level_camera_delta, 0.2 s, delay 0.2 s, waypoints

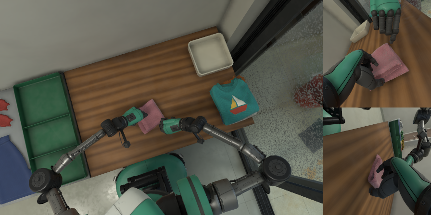R 28 1113 110, -25 85 47, -87 2 -50, 33, tips 15 13 125, 15 80 125, 7 43 75, -10 41 66, -21 39 59. L -106 1129 129, 13 99 8, -82 15 -55, 26, tips 15 -19 125, 15 -75 126, 6 -43 75, -10 -40 66, -21 -39 60. Base. Camera 1164, 0 99 17, 100 0 0

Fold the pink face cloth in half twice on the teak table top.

R500500501500500500501t500500500i500500500m500500500r500500499l500500500 L500504500500500500499t500500500i500500500m500500500r500500499l500501499 B500499500
